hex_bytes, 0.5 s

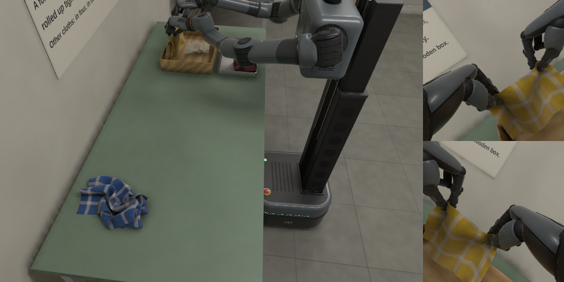R -178 780 1583, -51 85 -14, -85 -52 -6, 0, tips 17 36 125, 24 50 125, 6 52 124, -14 43 56. L -192 776 1448, -46 84 27, 80 53 -28, 0, tips 16 -34 124, 24 -49 124, 6 -51 125, -14 -43 56. Base. Camera 963, 1 73 68, 100 -1 0

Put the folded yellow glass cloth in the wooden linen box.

7BA8219A17FE857774FFF80080080080080080080080080080080080080089B8CE8097AD771FFF800800800800800800800800800800800800800800800
